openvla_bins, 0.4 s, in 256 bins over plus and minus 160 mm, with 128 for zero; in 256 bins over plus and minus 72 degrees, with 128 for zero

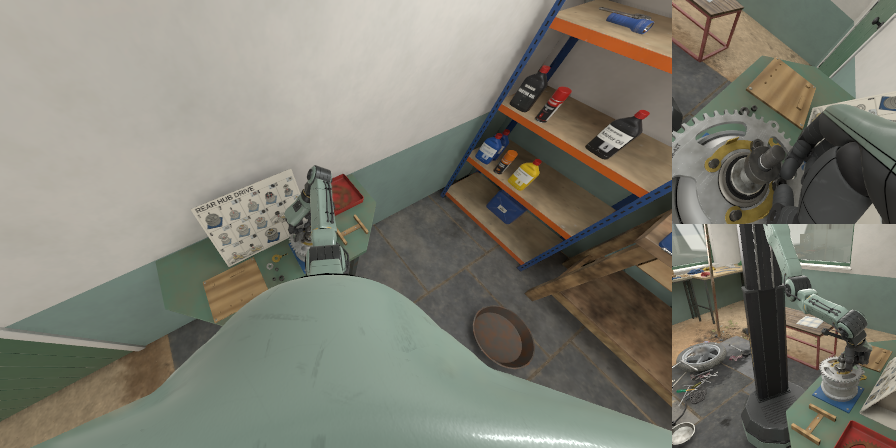R -137 20 987, 8 49 87, -88 45 -17, 0, tips 22 42 129, 25 69 131, 8 52 83, -13 48 74. Base. Head -3 58. Camera 992, 0 -53 -85

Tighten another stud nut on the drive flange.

129 128 128 128 150 164 0 128 129 127 128 126 127 128 129 125 128 129 126 128 128 128 128 128
